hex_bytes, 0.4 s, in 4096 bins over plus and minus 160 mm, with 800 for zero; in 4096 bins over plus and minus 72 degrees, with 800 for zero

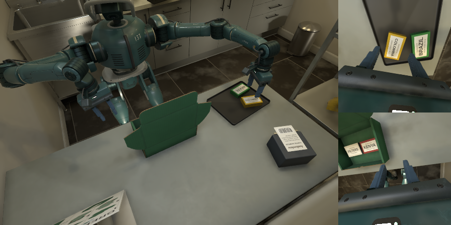R -264 560 478, 23 97 -8, -88 18 -44, 41. L 367 640 671, 0 100 -1, -17 0 99, 70. Base. Camera 1542, -4 76 65, 100 5 0

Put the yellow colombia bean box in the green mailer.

8008008008008008009FE77F8148187FD8058105D5800800800
